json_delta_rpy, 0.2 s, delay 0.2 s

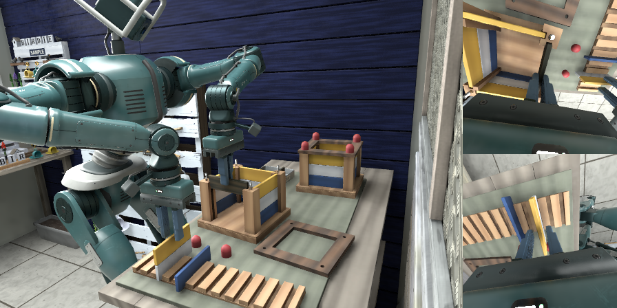R 376 -258 96, 1 0 -100, -100 -1 -1, 26. L 409 -63 157, 1 0 -100, -14 -99 0, 7. Base. Camera 820 -773 451, -47 84 -27, 88 47 -6

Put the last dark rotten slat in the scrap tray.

{"right": {"position": {"x": 26.3, "y": -5.0, "z": -10.8}}, "left": {"position": {"x": -2.3, "y": 15.9, "z": 22.5}, "rotation": {"roll": -0.1, "pitch": -0.1, "yaw": -3.2}, "grip": 0.00}}
